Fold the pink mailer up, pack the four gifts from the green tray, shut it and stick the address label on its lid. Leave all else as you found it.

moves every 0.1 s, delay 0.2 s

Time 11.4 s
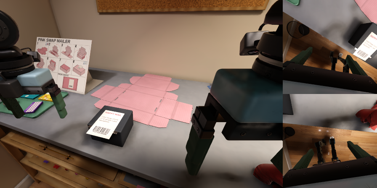C532 R536544275500600501600500500110e611510273 L436560317500600500600500501110e383521263 E500531

hold
R500498500e498505505 L500497500e500504502
R500492499e494511513 L500491499e500508505
R500484499e490510517 L500484500e501506507
R500478500501500500500e488505515 L500478500e503501507
R500473500e486501513 L500473499e505498507
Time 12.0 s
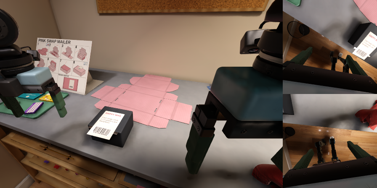C532 R536543275500600501600500500110e610514276 L436559317500600501600500501110e383525265 E500532

R500476500e489496509 L500476499e505495505
R500478500e493489503 L500478500e504492504
R500480500e497483499 L501480501e504491503
R500480500e499480497 L500480500e504490503
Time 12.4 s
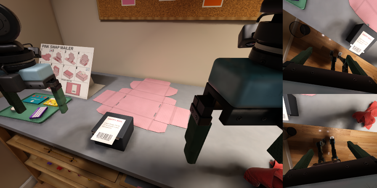C532 R536542278500600502600500500110e605524284 L436558320500600501600500501110e385534270 E500531

R500479500e500478496 L500479500e504488502
R500479500e500479496 L500479500e503485501
R500481501e500481497 L500482500e502484500
R500484501e501482497 L500485501e501483498
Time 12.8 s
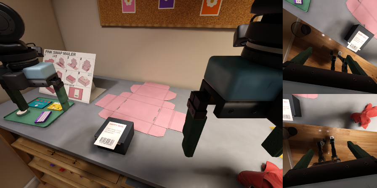C532 R536542280500600502600500500110e605525286 L436557323500600501600500501110e386538274 E500531

R500490501e501487498 L500491501e499486498
R500497501499500500500e501495499
hold
R500500500
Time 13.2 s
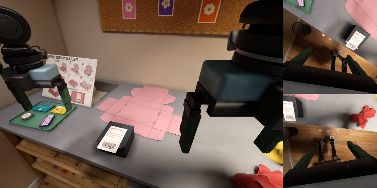C532 R536544283500600501600500500110e605526287 L436560325500600501600500501110e387539276 E500531

hold
hold
B501501498
B509505488
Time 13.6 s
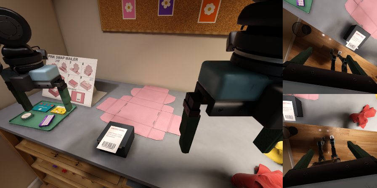C532 R536544283500600501600500500110e605526286 L436560325500600501600500501110e387539276 E500531

B521511471
B533518453
B542522441
B547524435
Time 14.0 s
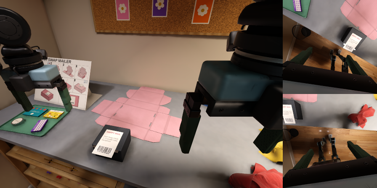C532 R536544283500600501600500500110e605526287 L436560325500600501600500501110e387539276 E500531

B546524436
B542522442
B533517453
B521511469
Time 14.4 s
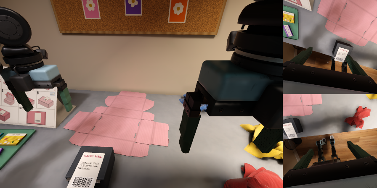C532 R536544283500600501600500500110e605525286 L437560325500600500600500501110e387539270 E500532

B509504487
hold
hold
hold
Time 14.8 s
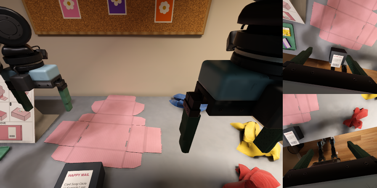C532 R536544283500600501600500500110e605525286 L436560325500600500600500501110e387539275 E500532

hold
hold
hold
hold
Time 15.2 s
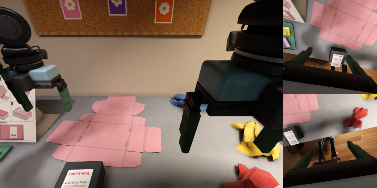C532 R536544283500600501600500500110e605525286 L436560325500600501600500501110e387539276 E500532

hold
R498501500499501501500
R496501499498502501500
R494502497497503502500
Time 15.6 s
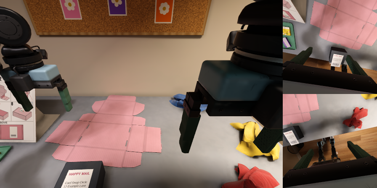C532 R536544283500600501600500500110e605525286 L436560325500600501600500501110e387539276 E500531

R491502496497505503500
R488503495495507505500e500498499
R485503494493508505500e500499500
R483503494492510506500e499501501
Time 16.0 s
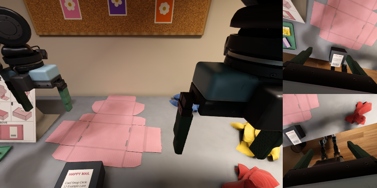C532 R533545281496600496600504494110e604526287 L436560325500600501600500501110e387539276 E500531

R480503493491512507500e499501501
R478503492489513507500e499501501
R476502491487515507500e497502502
R473500491486517507500e496503503
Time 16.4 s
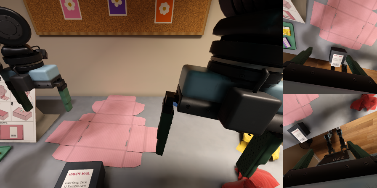C532 R525546278485598485597511477110e604526287 L436560325500600501600500501110e387539276 E500531

R471499491484519507500e496501502
R469498491482520507500e496501502
R468496493480522507500e497502502
R466493495478524506500e496501502
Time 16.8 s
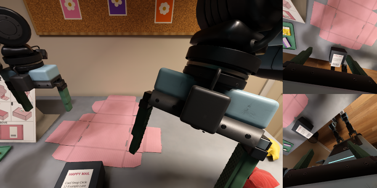C532 R512546274467589468584511446110e602526288 L436560325500600501600500501110e387539276 E500532

R465492497475526505500e497502502
R464490501473527504500e496504503
R463488505471528504500e495503503
R463488510469528503500e496504503
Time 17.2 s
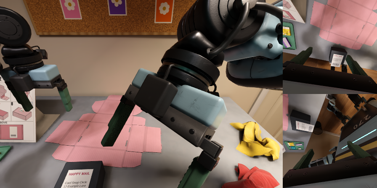C532 R498544272449574456561495421110e600527289 L436560325500600501600500501110e387539276 E500532

R463487516468529503500e495504503
R464487522466530502500e495504503
R466488529463531502500e496502502
R469490535462531502500
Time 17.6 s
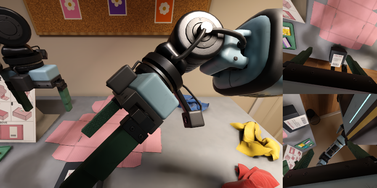C532 R482538277427550453526456414110e598528290 L436560325500600501600500501110e387539276 E500532

R472493542461532502500
R475495548459532503500
R480498551457531504500
R485501550455530505500
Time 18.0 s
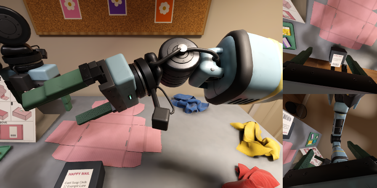C532 R469534293408525471493414449110e595529291 L436559325500600501600500501110e387539276 E500532

R490502545452529505500
R494501532450525506500
R496501517451520506500
R497502507455517505500
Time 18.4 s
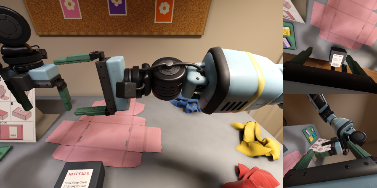C532 R463534313400509502492402520110e593529292 L436559325500600501600500501110e387539276 E500532

R499504505459516504500
R500508510461517504500
R502513519462520504500e496498501
R505517526464523503500e492502503
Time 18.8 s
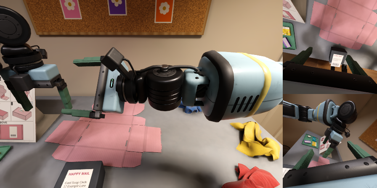C532 R462535317403510522511436576110e592525291 L436559325500600501600500501110e387539276 E500532

R509523530465525502500e492502503
R512528529466525500500e491502503
R515532525467525499500e492503503
R517535518468525497500e492503503
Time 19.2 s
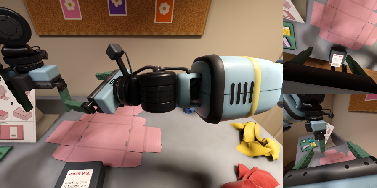C532 R464544328414524545542484589110e589525292 L436560325500600501600500501110e387539276 E500531

R518536510469524496500e491503503
R519537503471522495500e491504503
R520537497472521494500e491504503
R520534491473519493500e490504503
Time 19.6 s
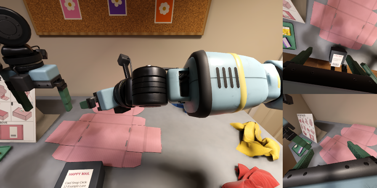C532 R472559335434552554571520567110e585526294 L436560325500600501600500501110e387539276 E500531

R519530486475518492500
R518527482477516491500
R517523480479514491500
R516520478480512491500
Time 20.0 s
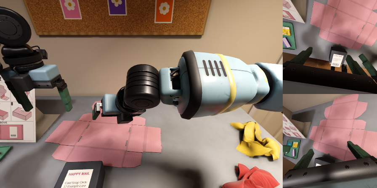C532 R480573331456578544589531534110e582528295 L436560325500600501600500501110e387539276 E500532

R516516477481511491500
R514513477483510492500
R513511478485508492500
R511508480487507493500
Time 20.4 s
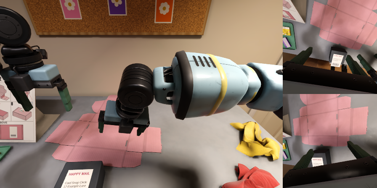C532 R487581322474593526596525509110e579529295 L436560325500600501600500501110e387539276 E500531

R510505483488506493500
R509503485490505494500
R507502487492504495500
R505502489494502496500
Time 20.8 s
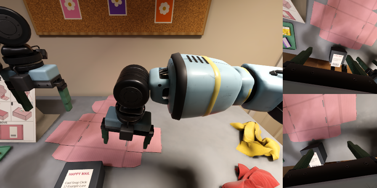C532 R492585313487599508599514494110e577529296 L436560325500600501600500501110e387539276 E500531

R503501492495501497500
R502500495497501498500
hold
hold
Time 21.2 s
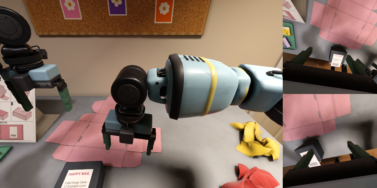C532 R494585309491600501599509490110e576530296 L436560325500600501600500501110e387539276 E500531

R501501502500500500480 L498502500500500500485
R501503508 L489515502500501499500e489499490
R502506516500500500463e500509502 L479530505500503498468e481499480
R502509520e499513503 L471539506500504496500e478507480
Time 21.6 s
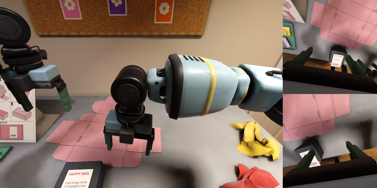C532 R494586310492600501599508490095e576530296 L436561325500600501600500501101e387539276 E500532

R503514521500500500474e499512502 L468544507499505496475e482518482
R502519520 L469544507500505496500e483519482
R502529516 L471545506500504497488
R501532509 L476546505500503498500
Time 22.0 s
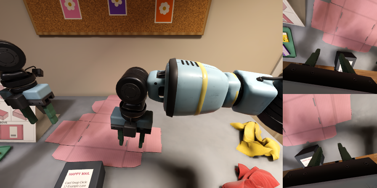C532 R495590318491600501599509490050e575533297 L424578328505600500600495494056e379542268 E500532

R501528503 L483547504500502498500
R500517500 L492539501
L498527500
L500514500
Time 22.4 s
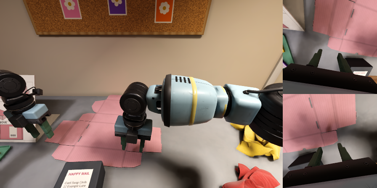C532 R496602321491600501599509490050e575541298 L415599329509600499599491490050e374551262 E500532

hold
hold
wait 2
R503511502 L504512502
R506524504500501500500e504509500 L509526504
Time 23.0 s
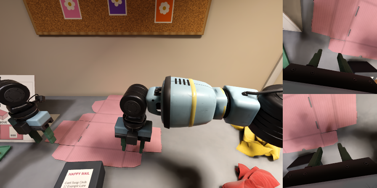C532 R495602321491600501599509490050e574541298 L414602329509600499599491490050e374553261 E500531

R508532506499501500500 L512536505
R508531506 L512535506500501501500
R505526503 L507528503
R501516501 L503517501
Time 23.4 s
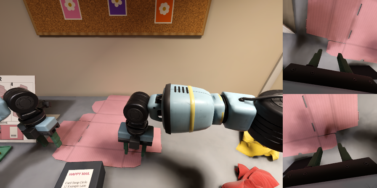C532 R497611323491600501599509490050e575546298 L418612331509600499599491490050e375557264 E500531

R500507500 L500508500
R500503500
L500500500
hold
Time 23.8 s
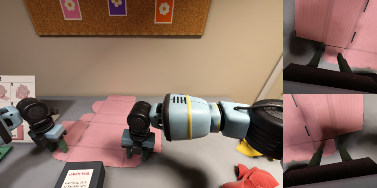C532 R499619324491600500599509489050e576550298 L420621332508600499599492490050e377560265 E500532

hold
R500501500 L500502500
R500503500 L500504500
R500503500
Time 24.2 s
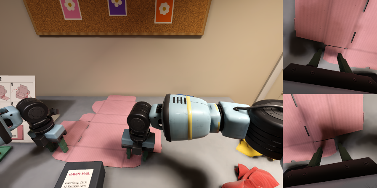C532 R499619324491600501599509489050e576551298 L420621332508600499599492490050e377560265 E500532

hold
hold
R500502500
R500504500
hold
